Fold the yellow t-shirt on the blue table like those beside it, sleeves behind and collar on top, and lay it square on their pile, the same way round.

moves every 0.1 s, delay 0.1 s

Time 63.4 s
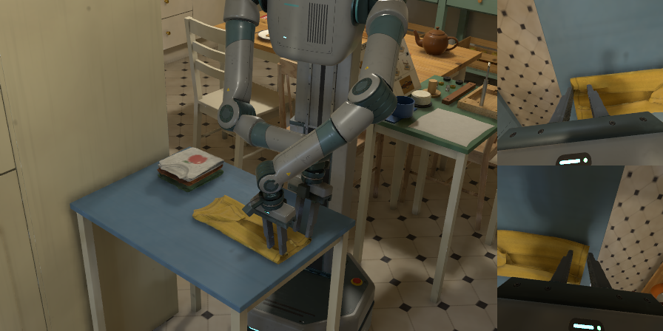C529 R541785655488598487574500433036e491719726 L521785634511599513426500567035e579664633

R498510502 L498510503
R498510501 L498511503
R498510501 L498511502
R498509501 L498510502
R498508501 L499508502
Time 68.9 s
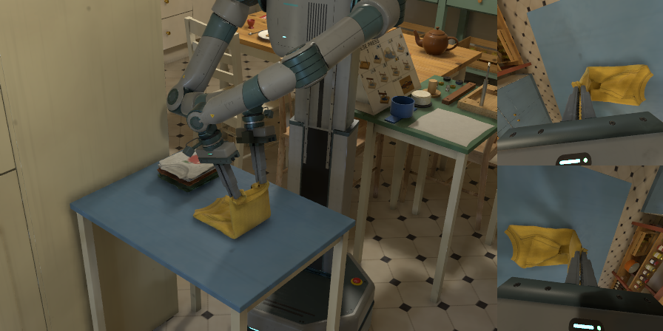C529 R511757682513593465570467437004e447722763 L491757662536593490430534563006e537648651

hold
hold
R503500500 L503500499
hold
hold
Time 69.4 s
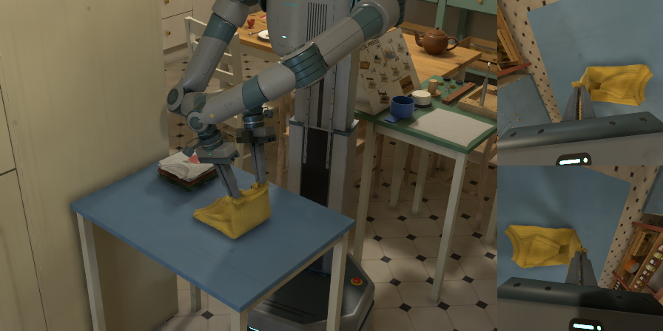C529 R511757682513593465570467437004e447722763 L491757662536593490430534563006e537648651

hold
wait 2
R502499500 L502499500
R502499499 L503499499 B500500498
R503499499499499499500 L504499499500499500500 B499500497
R504499498 L504499498 B499501496
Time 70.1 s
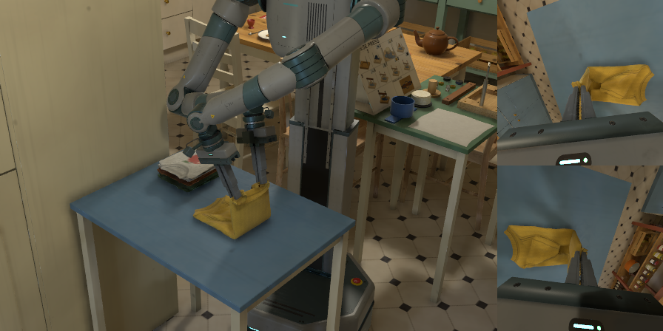C529 R511757682513593465569467436004e447722763 L491757661536593490430534563006e537648651

R504499498500498500500 L505499497 B499501494
R505499497500498500500 L506499496500498500500 B499501493
R506499496500498500500 L508499494 B498501492
R507499496500498500500 L508499494500497500500 B498501491
R508499495500498500500 L509498494 B498501490
